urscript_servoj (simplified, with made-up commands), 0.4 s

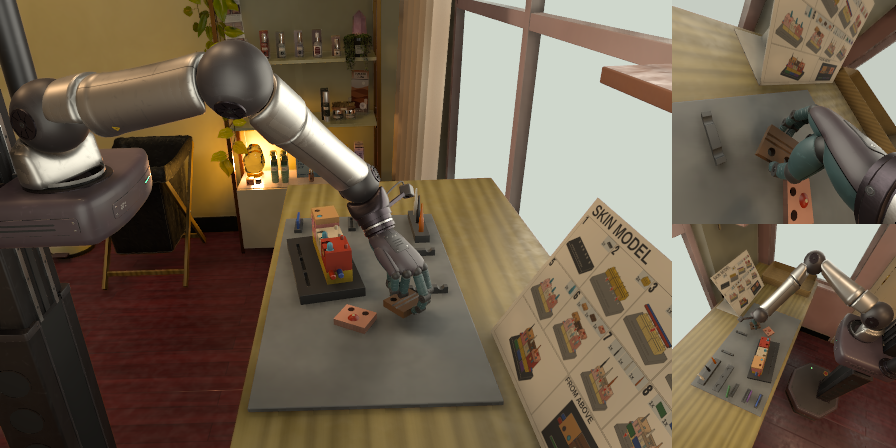R joints 21 79 46 84 70 -65 -55, 632 2 52, 0 0 -100, 63 -78 0, 48, tips 15 15 124, 24 77 125, 6 77 125, -10 40 59, -21 40 54. Torso joints 858. Base. Camera 516 -834 615, -1 90 -43, 100 -1 -4
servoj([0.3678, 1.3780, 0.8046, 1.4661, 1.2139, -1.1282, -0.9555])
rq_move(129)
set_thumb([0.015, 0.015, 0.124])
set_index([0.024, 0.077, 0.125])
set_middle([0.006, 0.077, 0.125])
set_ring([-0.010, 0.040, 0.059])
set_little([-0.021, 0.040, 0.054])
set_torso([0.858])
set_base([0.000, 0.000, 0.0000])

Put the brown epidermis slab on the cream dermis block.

servoj([0.4119, 1.1774, 0.8980, 1.7666, 1.1668, -1.0760, -1.0614])
rq_move(168)
set_thumb([0.017, 0.046, 0.117])
set_index([0.023, 0.062, 0.122])
set_middle([0.005, 0.062, 0.121])
set_ring([-0.010, 0.041, 0.057])
set_little([-0.021, 0.041, 0.052])
